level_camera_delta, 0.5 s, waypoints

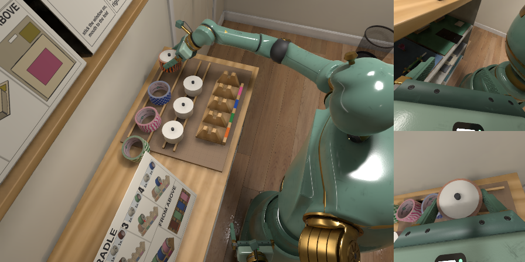R -122 836 846, -73 68 6, 20 13 97, 94. L 172 1027 206, -4 47 88, 100 4 2, 110. Camera 1823, -1 86 51, 100 1 0

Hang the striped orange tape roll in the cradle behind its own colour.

R546479406444538478490 L500500500
